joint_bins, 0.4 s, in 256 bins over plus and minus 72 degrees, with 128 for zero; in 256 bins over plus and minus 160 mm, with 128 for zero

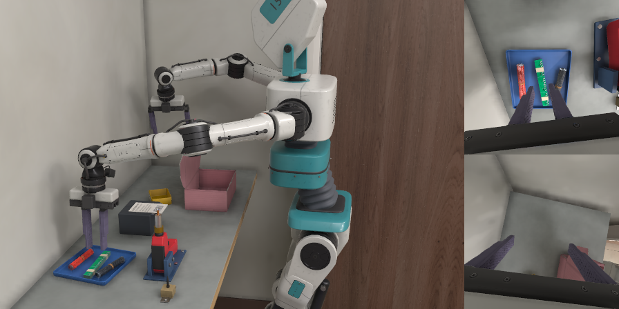R joints 108 15 -115 57 103 -93 -62, 593 -213 210, 0 -27 -96, -99 -14 4, 128. L joints 90 49 -108 50 97 -77 94, 560 506 70, -1 9 -100, -100 -6 0, 34. Torso joints 374. Base. Camera -150 1700 757, 24 -92 -30, -97 -25 0

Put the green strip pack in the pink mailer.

128 128 128 128 128 128 128 255 124 126 129 123 129 131 126 61 128 128 128 128
